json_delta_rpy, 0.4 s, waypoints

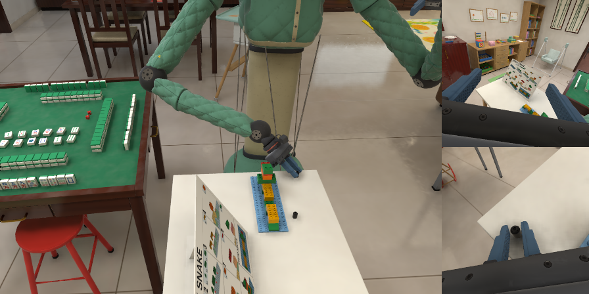R 642 66 9, 41 71 -57, 87 -50 0, 21. L 658 346 602, 78 -61 -15, -63 -77 -11, 110. Camera 1581 -134 852, -78 -7 -62, -9 100 0

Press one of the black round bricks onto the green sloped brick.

{"right": {"position": {"x": 0.4, "y": -0.3, "z": 8.2}, "rotation": {"roll": 0.0, "pitch": -0.1, "yaw": 0.0}, "grip": 0.00}, "left": {"position": {"x": -0.2, "y": -0.2, "z": 0.1}, "rotation": {"roll": 0.1, "pitch": 0.0, "yaw": 0.0}}}
